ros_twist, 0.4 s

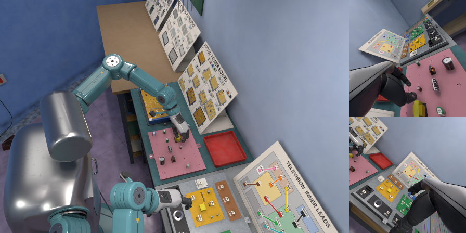R 404 -252 1120, 0 0 -100, 100 0 0, 96, tips 15 -12 123, 21 106 124, 4 106 125. L 566 124 927, 2 -4 -100, -50 86 -5, 10, tips 15 -29 124, 15 -64 125, 7 -44 74. Base. Camera 318 -536 1916, 20 61 -76, 96 -28 3

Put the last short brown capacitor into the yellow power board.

right_twist: {linear: {x: 0.000, y: 0.000, z: 0.000}, angular: {x: 0.00, y: 0.00, z: 0.00}}
right_gripper: {position: 0.096}
right_thumb: {thumb_x: 0.000, thumb_y: 0.000, thumb_z: 0.000}
right_index: {index_x: 0.000, index_y: 0.000, index_z: 0.000}
right_middle: {middle_x: 0.000, middle_y: 0.000, middle_z: 0.000}
left_twist: {linear: {x: 0.006, y: -0.035, z: -0.004}, angular: {x: -0.01, y: -0.02, z: -0.48}}
left_gripper: {position: 0.011}
left_thumb: {thumb_x: 0.000, thumb_y: 0.000, thumb_z: 0.000}
left_index: {index_x: 0.000, index_y: 0.000, index_z: 0.000}
left_middle: {middle_x: 0.000, middle_y: 0.000, middle_z: 0.000}
cmd_vel: {linear: {x: 0.000, y: 0.000}, angular: {z: 0.000}}
